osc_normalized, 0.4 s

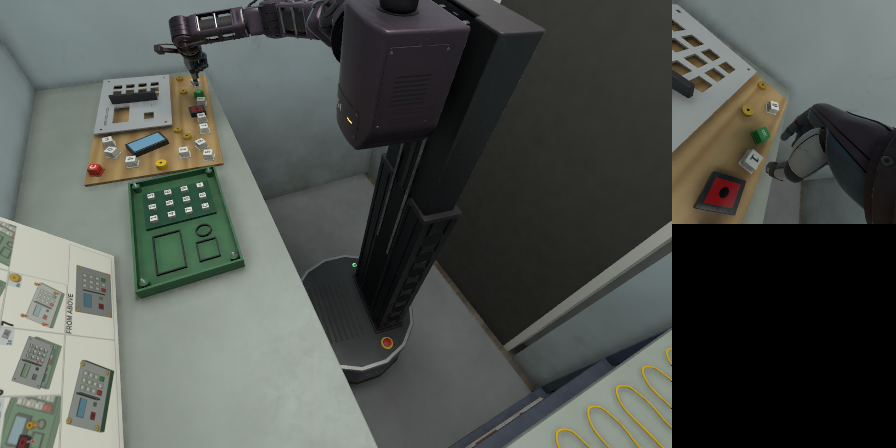R 416 -614 952, 0 0 -100, -8 -100 0, 22, tips 12 15 104, 12 63 105, 5 36 62, -8 34 55, -18 33 50. Base. Camera 338 526 1501, -25 -59 -77, -95 31 7

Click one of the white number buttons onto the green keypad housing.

[0.003, 0.005, -0.124, 0.000, 0.000, 0.000, 0.46, 0.000, 0.000, 0.000, 0.000, 0.000, 0.000, 0.000, 0.000, 0.000, 0.000, 0.000, 0.000, 0.000, 0.000, 0.000, 0.000, 0.000, 0.000]
